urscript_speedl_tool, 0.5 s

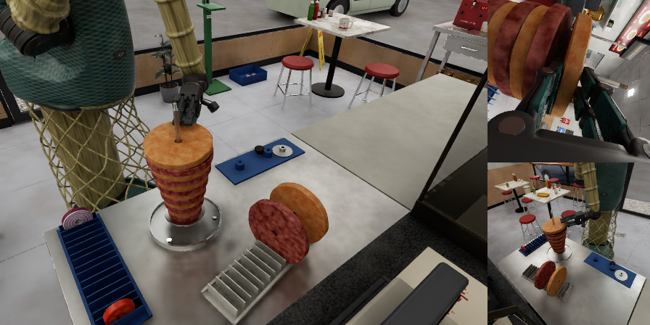R -141 442 734, -3 13 -99, 0 -99 -13, 26. Camera 744, 3 60 80, 100 -5 0

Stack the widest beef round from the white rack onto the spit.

speedl(in_tool([0.026, 0.014, -0.097, 0.16, -0.04, 0.13]), a=5)
rq_move(188)
